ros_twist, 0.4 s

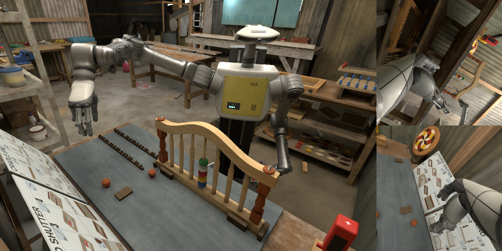R 649 -522 1055, 0 0 -100, 96 27 0, 77, tips 11 2 134, 25 96 136, 7 96 135, -10 44 71. L 259 138 635, 32 -56 77, -84 22 50, 104, tips 9 10 133, 25 -112 135, 6 -113 135, -11 -113 131. Base. Camera 1168 -89 1395, -85 -17 -49, -20 98 2

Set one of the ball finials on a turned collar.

right_twist: {linear: {x: -0.002, y: -0.001, z: -0.219}, angular: {x: 0.00, y: 0.00, z: 0.00}}
right_gripper: {position: 0.052}
right_thumb: {thumb_x: 0.005, thumb_y: 0.031, thumb_z: 0.001}
right_index: {index_x: 0.000, index_y: -0.033, index_z: 0.002}
right_middle: {middle_x: 0.000, middle_y: -0.022, middle_z: 0.000}
right_ring: {ring_x: 0.000, ring_y: 0.000, ring_z: 0.000}
left_twist: {linear: {x: 0.000, y: 0.000, z: 0.000}, angular: {x: 0.00, y: 0.00, z: 0.00}}
left_gripper: {position: 0.104}
left_thumb: {thumb_x: 0.000, thumb_y: 0.000, thumb_z: 0.000}
left_index: {index_x: 0.000, index_y: 0.000, index_z: 0.000}
left_middle: {middle_x: 0.000, middle_y: 0.000, middle_z: 0.000}
left_ring: {ring_x: 0.000, ring_y: 0.000, ring_z: 0.000}
cmd_vel: {linear: {x: 0.000, y: 0.000}, angular: {z: 0.000}}
